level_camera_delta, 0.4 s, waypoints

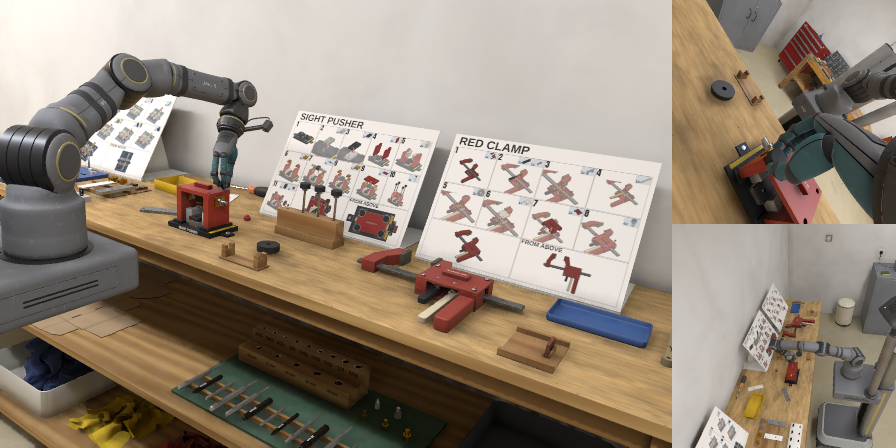R -237 303 1307, 1 100 1, -27 1 -96, 16, tips 12 24 105, 20 53 106, 4 53 105. Base. Camera 422, 2 28 96, 100 -7 0

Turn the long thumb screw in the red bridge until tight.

R499495500500495501485t500505499i500497499m500498499 B500500500
